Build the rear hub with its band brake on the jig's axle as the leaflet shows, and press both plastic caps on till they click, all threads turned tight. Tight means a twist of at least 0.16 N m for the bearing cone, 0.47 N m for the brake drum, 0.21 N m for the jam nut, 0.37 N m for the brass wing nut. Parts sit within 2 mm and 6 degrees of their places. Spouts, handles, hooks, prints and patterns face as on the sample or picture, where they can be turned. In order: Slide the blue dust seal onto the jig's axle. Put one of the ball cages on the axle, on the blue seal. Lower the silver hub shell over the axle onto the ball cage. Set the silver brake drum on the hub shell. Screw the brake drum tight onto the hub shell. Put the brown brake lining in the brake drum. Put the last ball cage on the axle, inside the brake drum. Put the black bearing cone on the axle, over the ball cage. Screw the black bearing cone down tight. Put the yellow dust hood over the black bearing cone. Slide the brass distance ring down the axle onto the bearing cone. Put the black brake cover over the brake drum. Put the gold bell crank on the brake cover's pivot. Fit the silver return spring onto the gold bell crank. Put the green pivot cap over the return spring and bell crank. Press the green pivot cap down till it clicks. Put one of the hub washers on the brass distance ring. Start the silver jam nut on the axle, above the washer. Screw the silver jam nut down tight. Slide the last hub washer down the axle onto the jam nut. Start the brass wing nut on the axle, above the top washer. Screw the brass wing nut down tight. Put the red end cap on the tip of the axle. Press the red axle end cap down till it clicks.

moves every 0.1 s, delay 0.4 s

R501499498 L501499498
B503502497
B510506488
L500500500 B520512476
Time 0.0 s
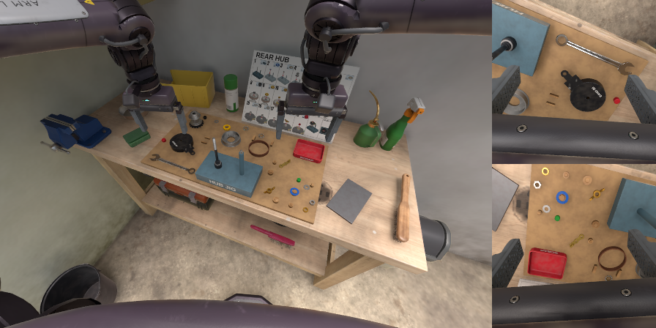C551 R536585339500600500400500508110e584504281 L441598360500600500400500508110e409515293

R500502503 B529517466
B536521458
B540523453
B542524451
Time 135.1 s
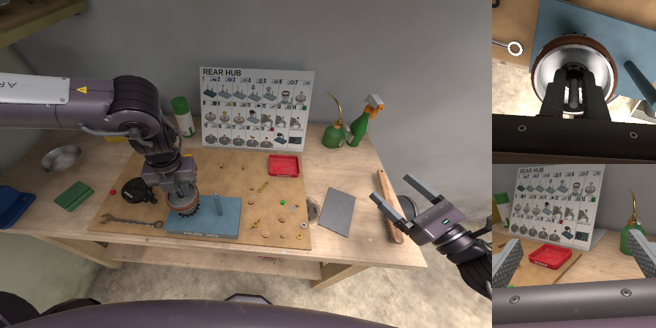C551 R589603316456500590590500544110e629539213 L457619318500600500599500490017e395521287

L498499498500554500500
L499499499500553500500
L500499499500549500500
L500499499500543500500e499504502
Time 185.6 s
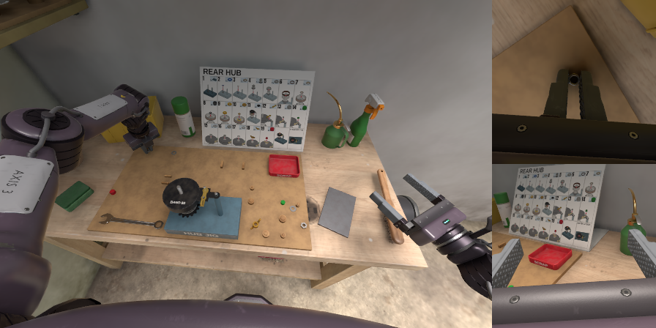C551 R589603316456500590590500544110e629539213 L398652391479596519568500574011e416558307

L530475470
L532476468
L533477468
L533478468e492487492
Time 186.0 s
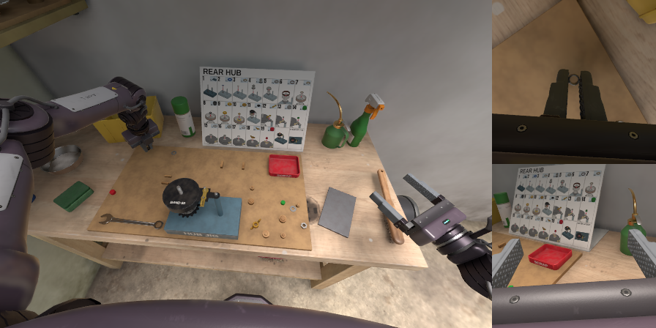C551 R589602316456500590590500544110e629539213 L404643385479596519568500574011e405548302

L533479467e496488495
L533479467e500482496
L533479467e504479498
L533478467e508474499
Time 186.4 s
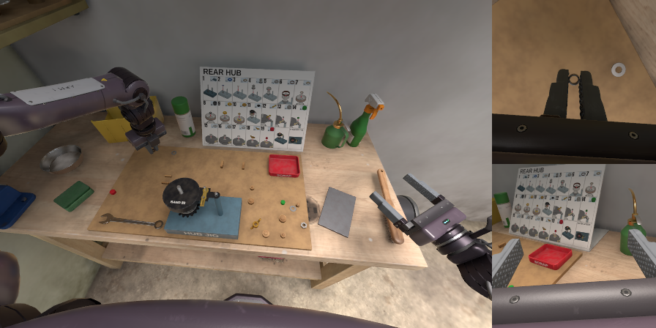C551 R589603316456500590590500544110e629539213 L418633372479596519568500573011e398542297

L533479467e513469500
L533479468e517467500
L532479468e519468499
L532479467e520470498
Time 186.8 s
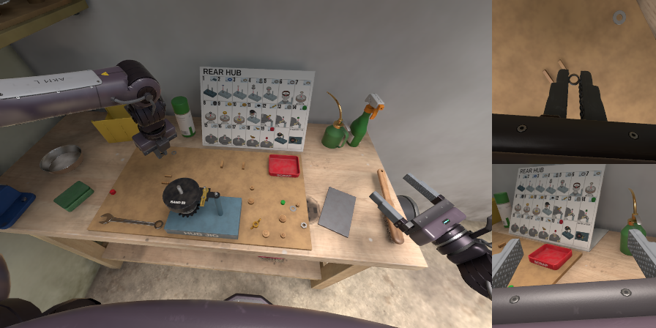C551 R589602316456500590590500544110e629539213 L433623358479596519568500573011e398533294

L532479467500500500500e522470497
L532479468e523473497
L532479468e525473495
L533482467e527475495
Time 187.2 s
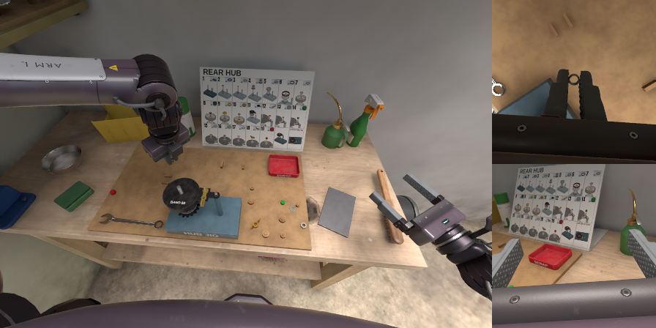C551 R589603316456500590590500544110e629539213 L447614344479596519568500574011e405519293

L533486467e530475494
L530494470e528483498
L524502475e523494504
L514509484
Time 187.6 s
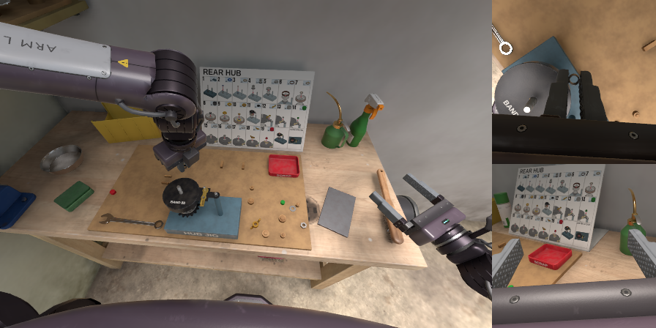C551 R589603316456500590590500544110e629539213 L462605330479596520568500574011e415506291

L505511493
L500507498
hold
L499499498500500500500
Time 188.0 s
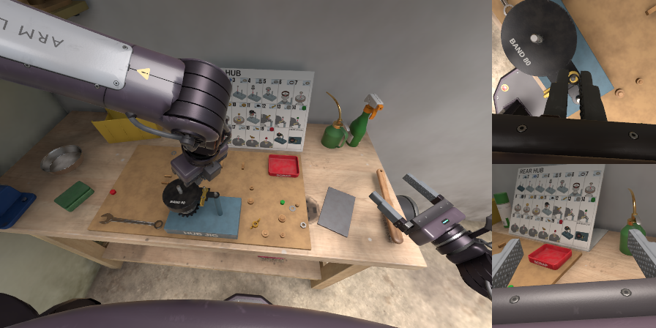C551 R589603316456500590590500544110e628539214 L474604318479596520568500573011e424502292

hold
hold
hold
L498500501
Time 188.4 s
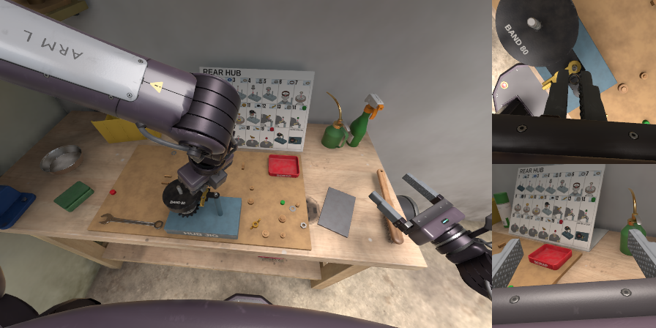C551 R589603316456500590590500544110e629539213 L475607317479596519568500574011e426503292

L497500501
hold
hold
hold
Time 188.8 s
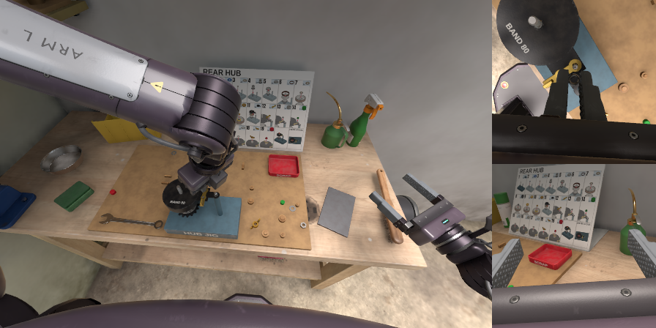C551 R589603316456500590590500544110e628539213 L475606317479596519568500573011e425503293

L497501501
L495503503
L495504503
L497505501
L498505500
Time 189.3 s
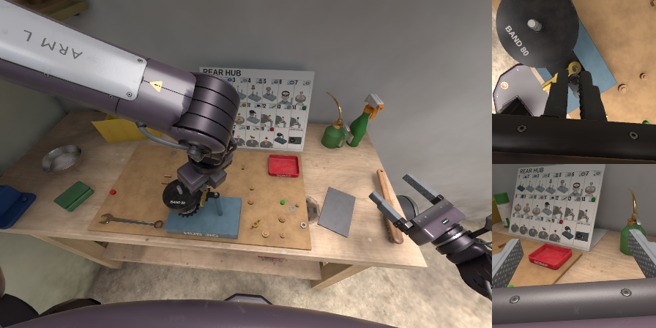C551 R589603316456500590590500544110e628539213 L474607318479596519568500573011e425503293

L499505499
L499506498
L499508499
L499508499
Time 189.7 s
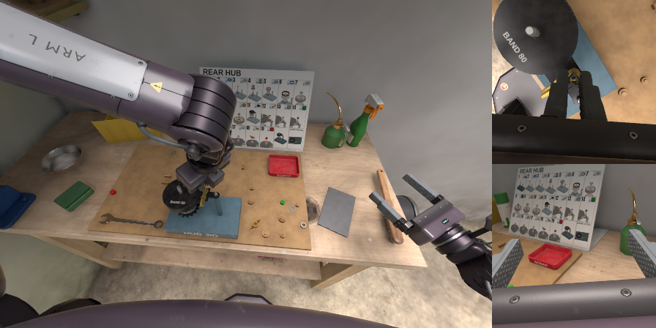C551 R589603316456500590590500544110e629539213 L473609319479596519568500574011e425504293

L499507499
hold
hold
hold
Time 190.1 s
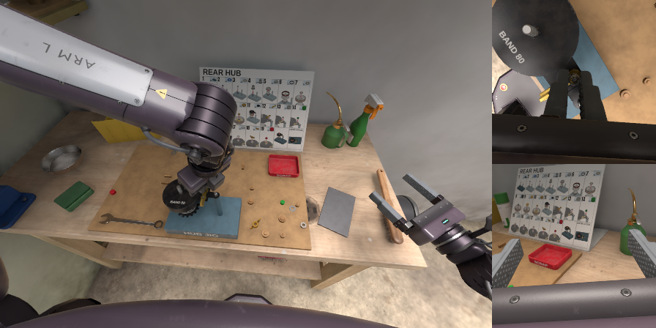C551 R589603316456500590590500544110e628539213 L473612319479596519568500573011e426506295

hold
L499500499500500500511
hold
hold
hold
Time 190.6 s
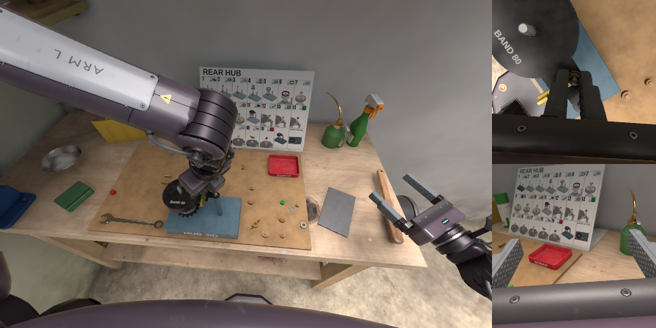C551 R589603316456500590590500544110e628539213 L473613319479596519568500574011e426507296

hold
hold
hold
hold
L499493499
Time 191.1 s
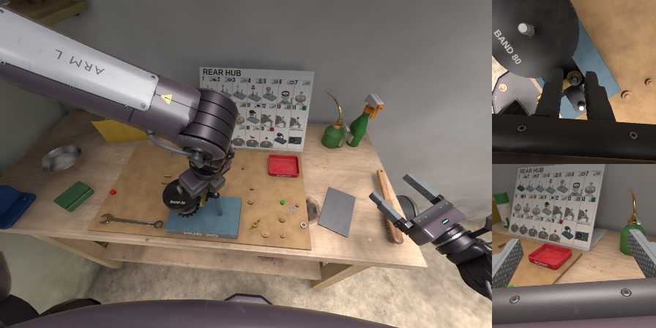C551 R589603316456500590590500544110e628539213 L473613319479596519568500574022e426507296

L500487499500500500506
L508482501
L518482503499500499500e513491496
L531495505498500497500
L541512507497500496500
L544523508496500495500
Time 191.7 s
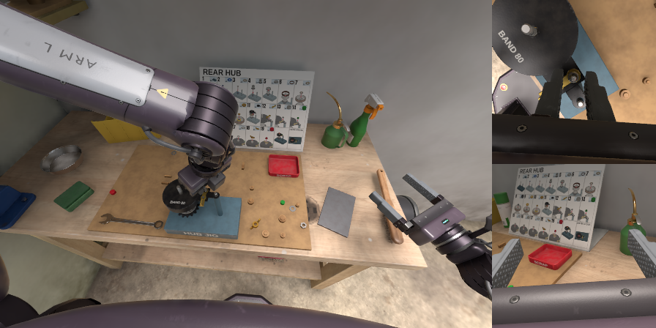C551 R589603316456500590590500544110e629539213 L475609319479596519568500573022e426505294

L542526508496500495500
L541527507496500495500e533521515
L540527506496500495500e533522513
L540528506496500494500e531525512
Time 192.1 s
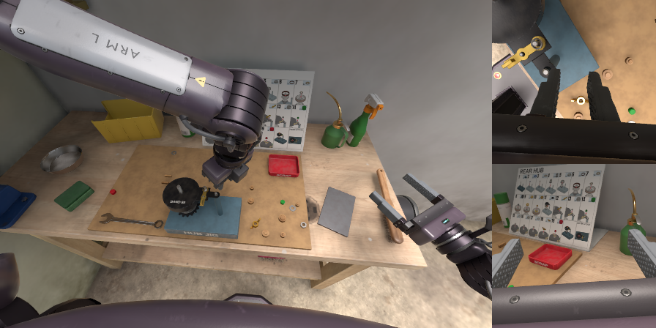C551 R589603316456500590590500544110e628539213 L491612323484598514568501574028e438508299

L540529506496500494500
L540530507496500494500
L539530507496500495500
L534529505497500496500
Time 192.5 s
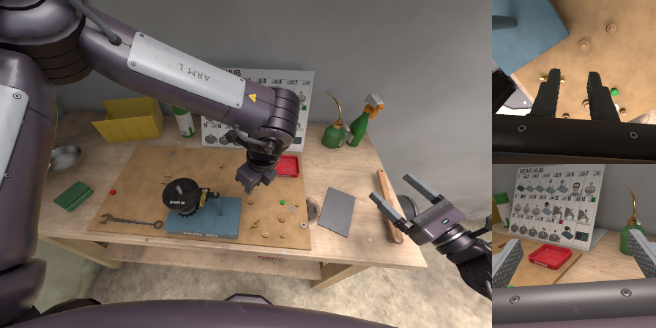C551 R588603316456500590590500544110e628539213 L509624326491599507568501574028e452518305

L528527504498500496500
L517520503e515525501
L507513501e506519502
L501506500
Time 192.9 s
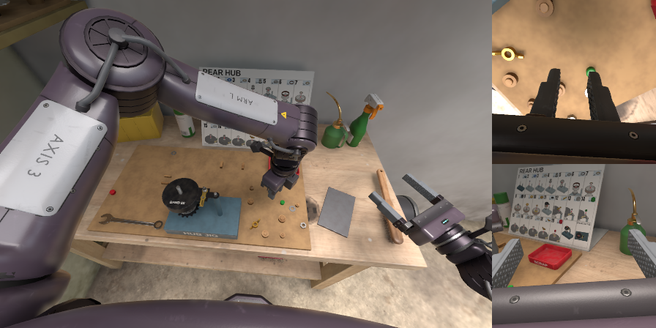C551 R588603316456500590590500544110e628539213 L527638329498600501568501574028e465531307

hold
hold
hold
hold
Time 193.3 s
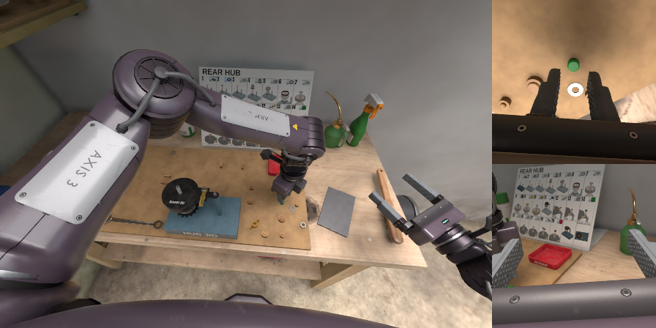C551 R588603316456500590590500544110e628539213 L532644330500600500567500574028e469539308

L498505499
L497511499e500513502
L498515498e499518503
L498515499
L499512499
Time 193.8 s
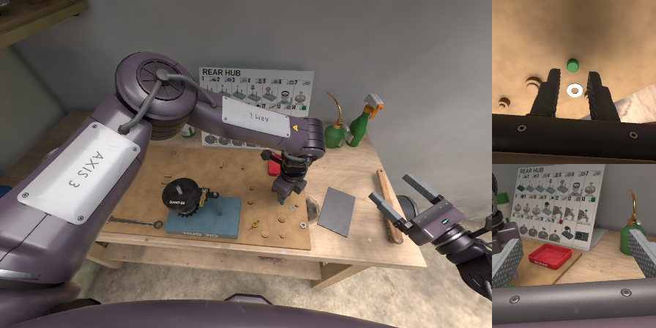C551 R588603316456500590590500544110e628539213 L532645330500600500568500574028e469539308

L499507499500501500500
L499503499
L499501499500500499500
hold
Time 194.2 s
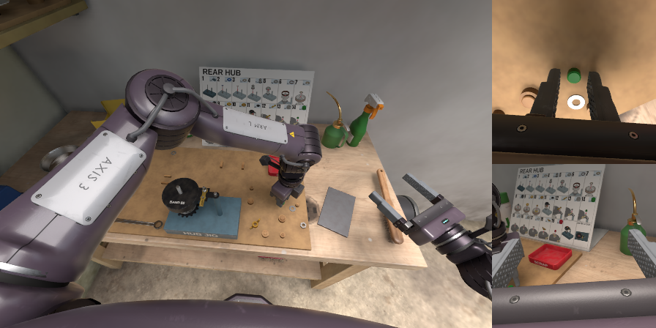C551 R588603316456500590590500544110e628539213 L531652330500600500568500574028e469545309

hold
hold
L499499499500500500483
hold
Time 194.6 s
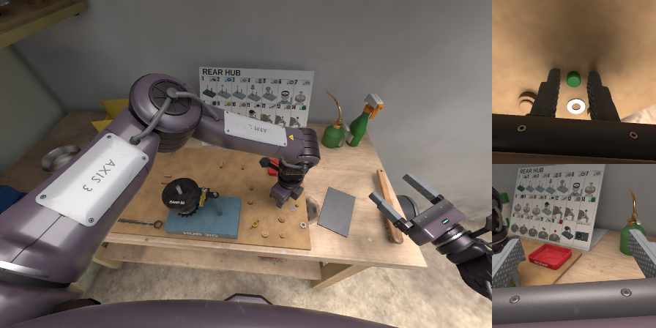C551 R588603316456500590590500544110e628539213 L531653330500600500568500573028e469546309

hold
hold
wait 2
L499499499500500500496
hold
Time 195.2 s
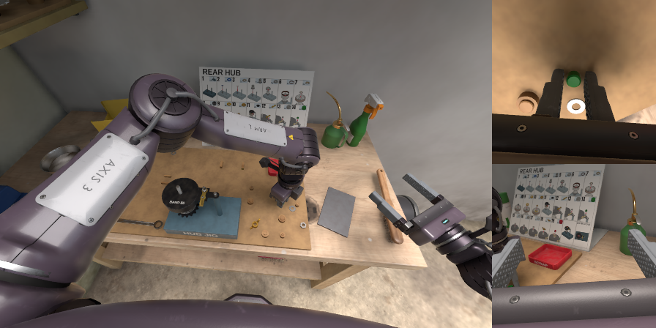C551 R588603316456500590590500544110e628539213 L531653330500600500568500573015e469546309

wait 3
L498499498
hold
L499499499
hold
hold
L499493499500500500505
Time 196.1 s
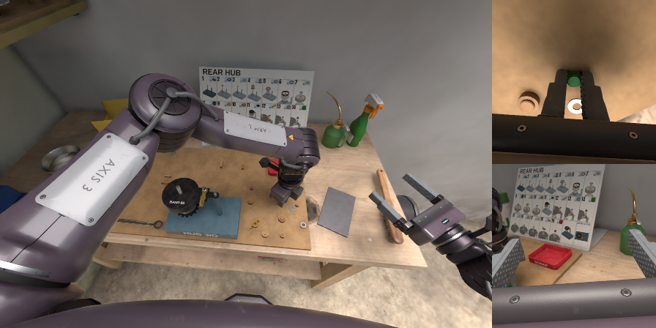C551 R588603316456500590590500544110e628539213 L531653330500600500568500573014e469546309

L498485498
L493473498
L488464496
L480459494
L471459493
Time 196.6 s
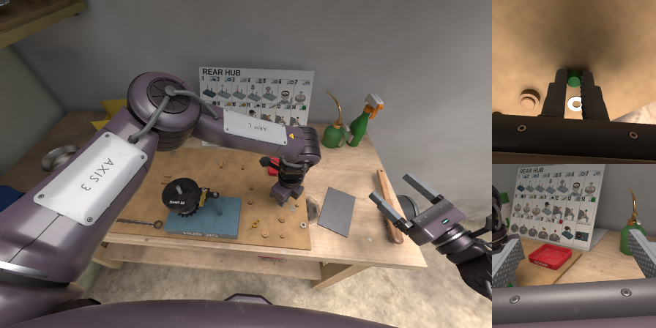C551 R588603316456500590590500544110e628539213 L531650330500600500568500573014e468544309

L465461492
L461465490e462474496
L458470490e460477494
L456472490e459481492
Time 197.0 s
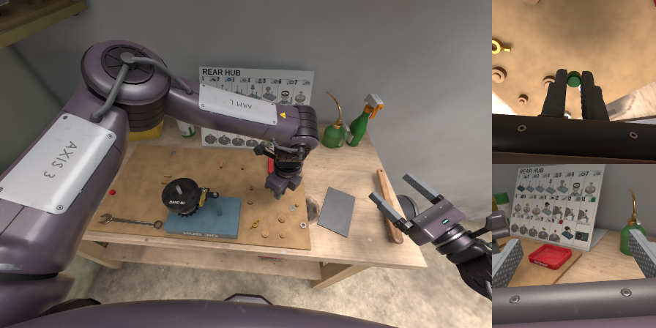C551 R588603316456500590590500544110e628539213 L523633328500600500568500573014e456533310

L455474489e458484489
L455475489
L454476489
L454477489e460484478
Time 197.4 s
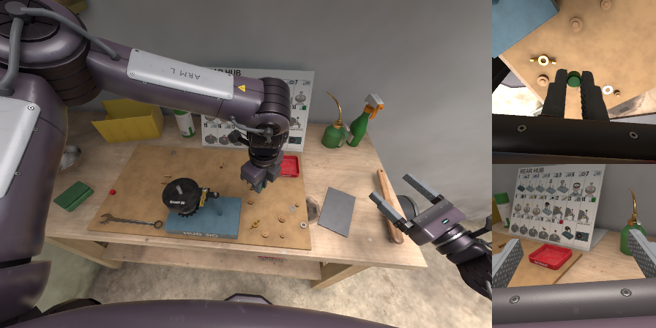C551 R588603316456500590590500544110e628539213 L506619324500600500568500573014e438523307

L458482490e467481475
L463487491e472489478
L474495493
L485501496
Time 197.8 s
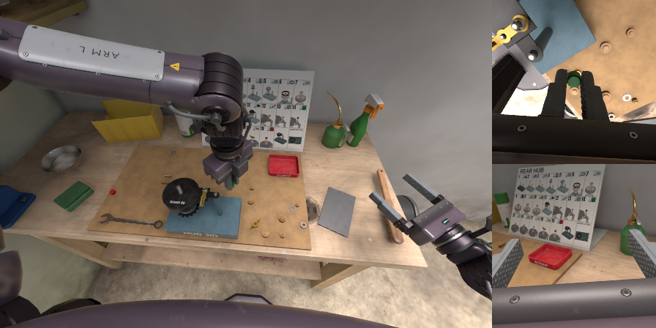C551 R589603316456500590590500544110e628539213 L486609320500600500568500573014e418516299

L493503499
hold
hold
hold
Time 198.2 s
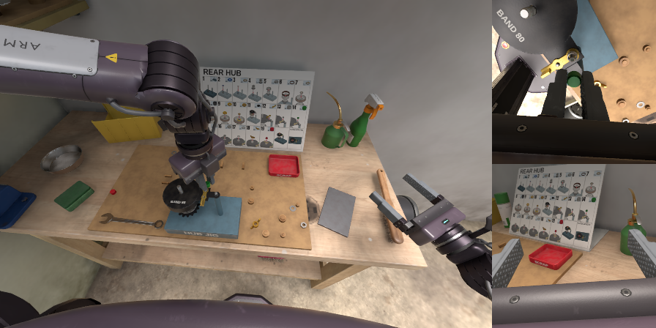C551 R589603316456500590590500544110e629539214 L475606317500600500568500573014e408514293

L496501501
L494503503
L495505503
L497505501
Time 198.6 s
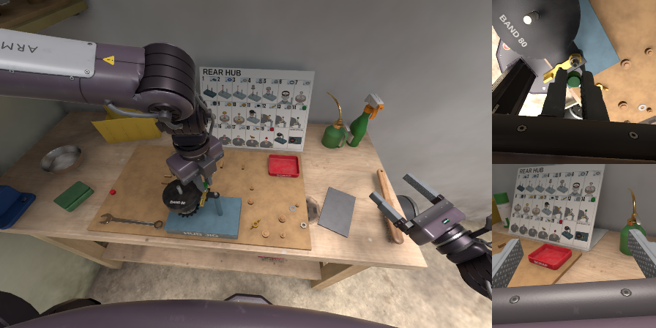C551 R589603316456500590590500544110e628539213 L474606317500600500568500573014e408514292

L499505500
L499505499
L499505499
L499505499
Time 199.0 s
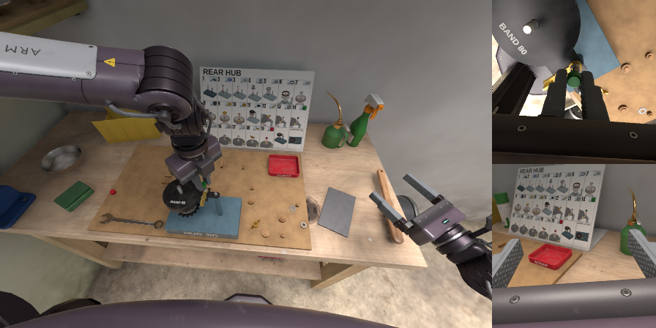C551 R589603316456500590590500544110e629539213 L473608319500600500568500573014e407515293

hold
hold
hold
L499499499500500500510
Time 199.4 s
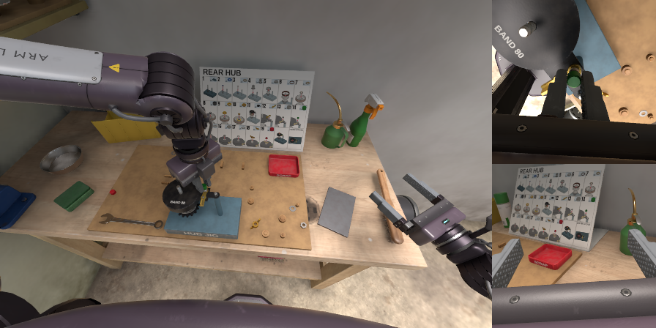C551 R589603316456500590590500544110e628539213 L473611319500600500568500573014e407517294

hold
hold
hold
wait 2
L499498499
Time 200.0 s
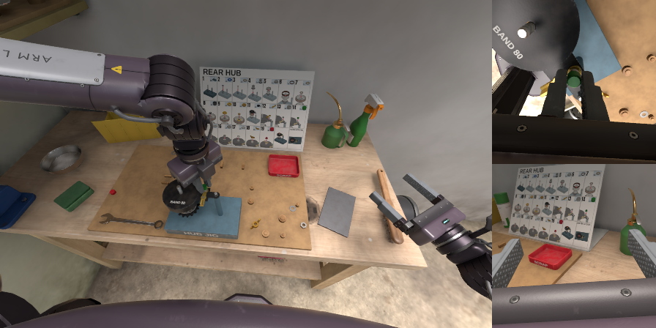C551 R589603316456500590590500544110e628539213 L473611319500600500568500573023e407517294

L499495499
L499493499
L499493498
L499494498
L499497499501500500500
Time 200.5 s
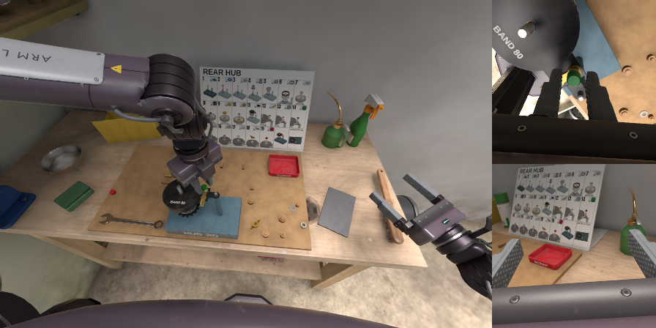C551 R589603316456500590590500544110e629539213 L473610319500600500568500573024e407516293

hold
hold
L498500499500500500476
hold
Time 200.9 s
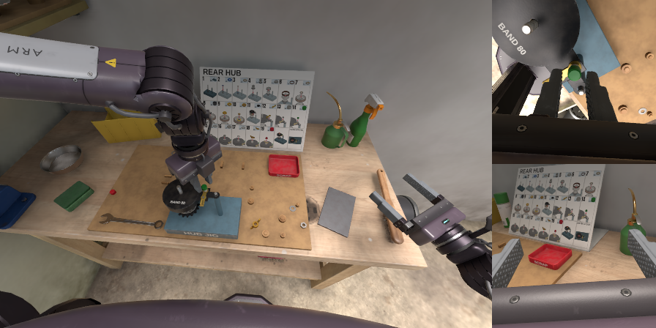C551 R589603316456500590590500544110e629539213 L473608319500600500568500573024e407515293

hold
L499499499
hold
hold
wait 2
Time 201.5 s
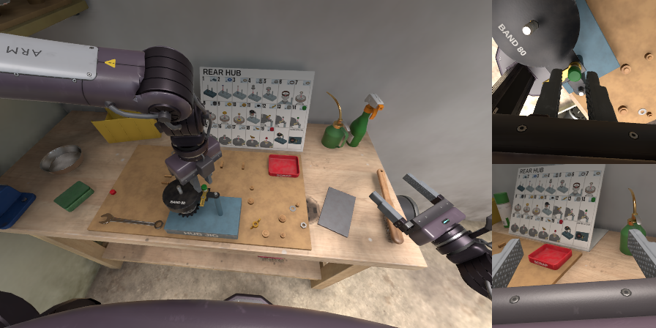C551 R589603316456500590590500544110e629539213 L473608319500600500568500573013e407516293

L499501499
L499503499
L499504499
L499503499
L499502498
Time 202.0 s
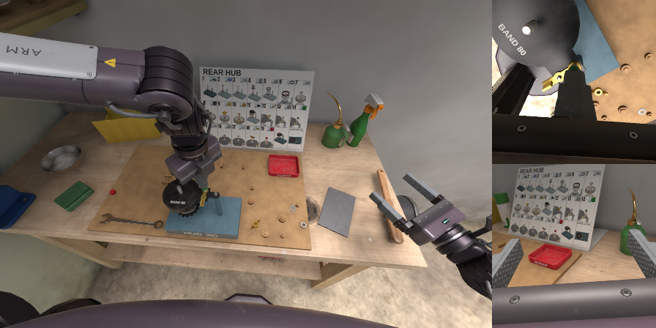C551 R589603316456500590590500544110e628539213 L473608319500600500568500573000e407516293

L499502498
hold
hold
L498504498
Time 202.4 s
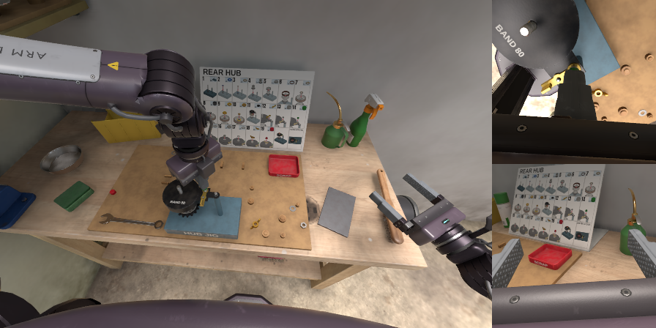C551 R589603316456500590590500544110e629539213 L473609319500600500568500573000e407516293

L498506498
L498508498
L498510497
L498512497
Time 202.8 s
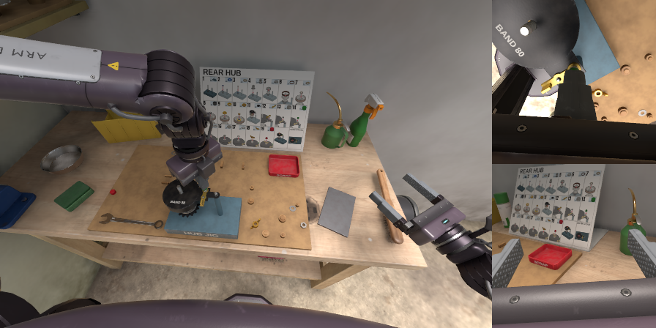C551 R589603316456500590590500544110e629539214 L473609319500600501568500573000e407516293

L498514497
L498516496
L498517496
hold
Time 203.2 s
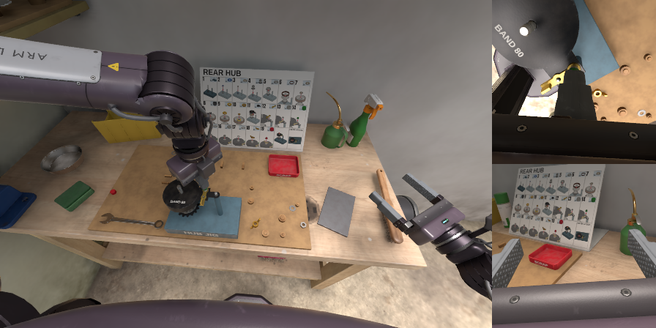C551 R589603317456500590590500544110e629540214 L473609320500600501568499573000e407517294

hold
L498510495e502501502
L498503495498500500535e501498499
L501492496e502495498
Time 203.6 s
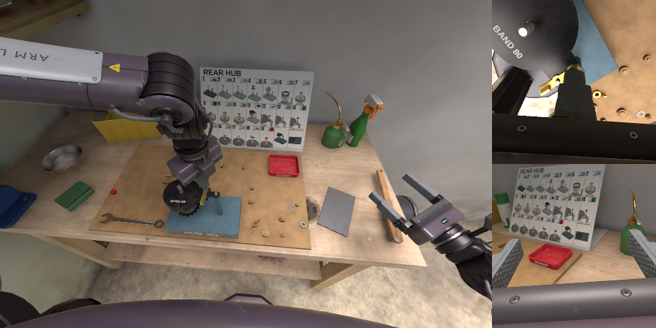C551 R589603317456500590590500544110e629540215 L473610320500600502568499573000e407517295

L507483497499499500500
L523490500500495500500
L538505501500489500500
L545517503500483500500
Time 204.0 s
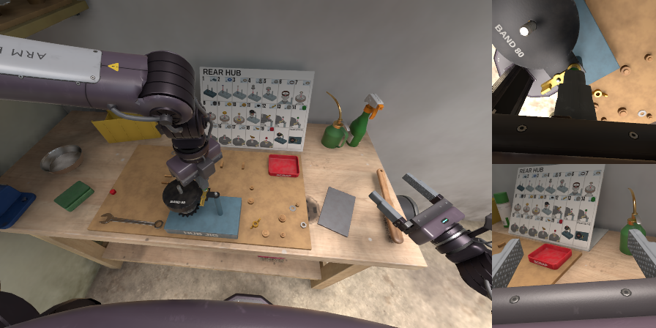C551 R589603316456500590590500544110e629539213 L473608318500600500568500574000e407515293

L546521505500479499500e544511523
L546523504500477499500
L544523503501476500500
L543523502501476499500
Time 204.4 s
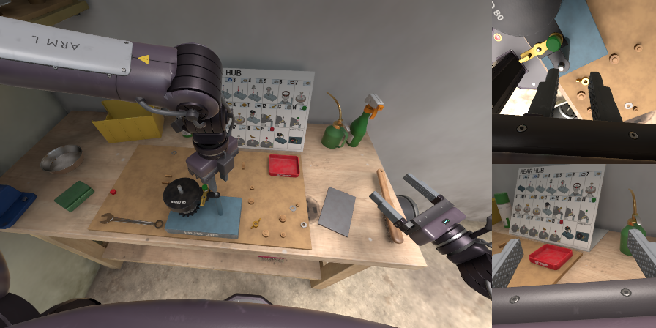C551 R589603316456500590590500544110e629539214 L488609320499600500555500583035e421516300

L544523503501477499500
L544525503500477499500
L543526503500477499500e546524503
L541528504501476500500
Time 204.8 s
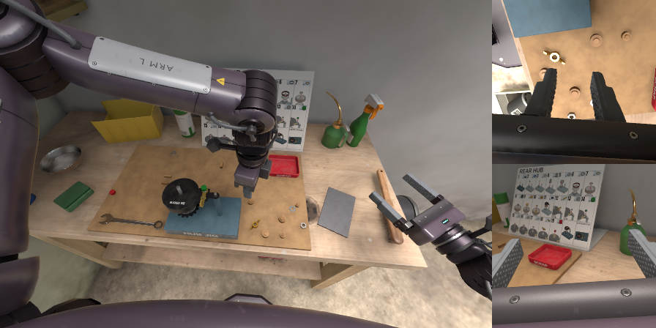C551 R588603316456500590590500544110e628539213 L508620321499600500523500597035e440523308

L538529503501477500500
L532531502500482499500
L525531502501486499500
L514525501501492499500
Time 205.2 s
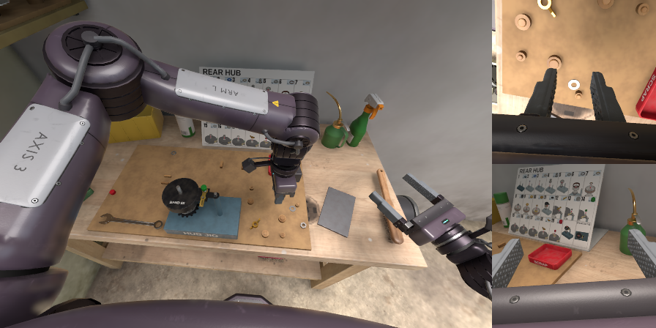C551 R588602316456500590590500544110e628539213 L528631323499600500487500599035e460534309

L504516500
L499507500
L498502499500500500500
L499500499
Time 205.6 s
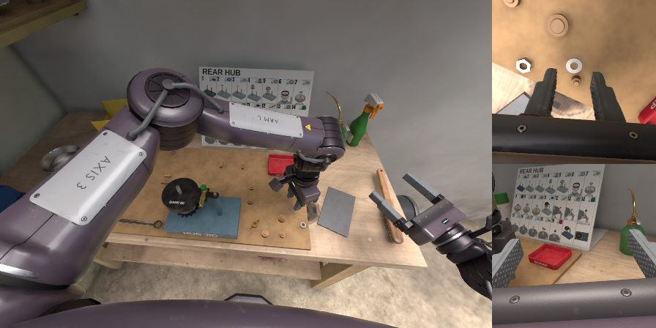C551 R588602316456500590590500544110e628539213 L539644324500600500466500594035e472545307

hold
hold
L498504499
L497508499
